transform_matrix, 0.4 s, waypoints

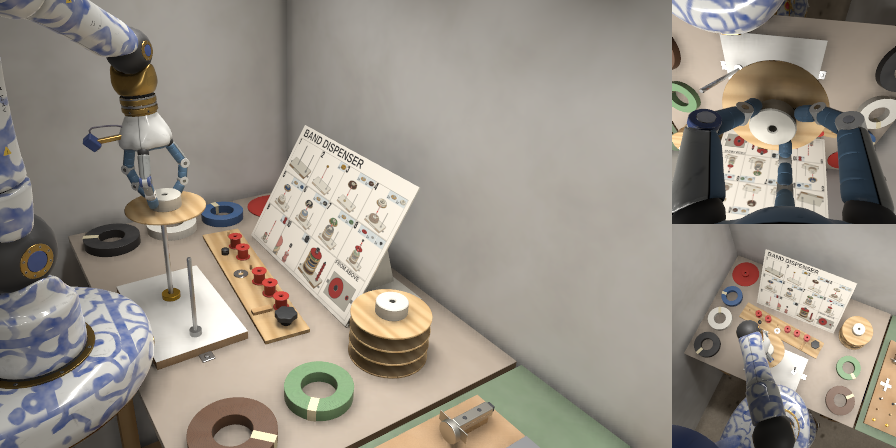R 306 182 242, 5 -7 -100, 43 90 -5, 50, tips 0 -37 147, 19 11 143, -33 21 147. Base. Camera 55 -776 676, 50 74 -46, 84 -54 4
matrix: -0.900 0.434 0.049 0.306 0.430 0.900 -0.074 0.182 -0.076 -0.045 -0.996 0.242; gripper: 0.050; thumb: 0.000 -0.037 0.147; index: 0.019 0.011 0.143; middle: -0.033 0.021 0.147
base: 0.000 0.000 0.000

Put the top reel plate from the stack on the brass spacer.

matrix: -0.902 0.430 0.043 0.302 0.426 0.902 -0.072 0.188 -0.070 -0.047 -0.996 0.241; gripper: 0.034; thumb: 0.000 -0.025 0.144; middle: -0.022 0.007 0.142
